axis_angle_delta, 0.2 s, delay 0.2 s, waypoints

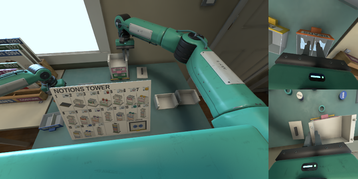R 701 -11 161, -19 0 -98, 0 100 0, 12. L 538 431 21, 0 0 -100, -27 96 0, 22. Base. Head -6 54. Camera 128 -5 588, 58 -6 -81, -11 -99 0

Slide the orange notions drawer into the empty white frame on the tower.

right position: 0.0 0.0 0.0; rotation: 0.26 -0.96 -0.02 0.6; gripper: 2.6
left position: 0.0 0.0 0.0; rotation: 0.67 0.73 -0.12 0.4; gripper: 0.0
base: 0.1 0.1 0.0
head: 0.1 0.0
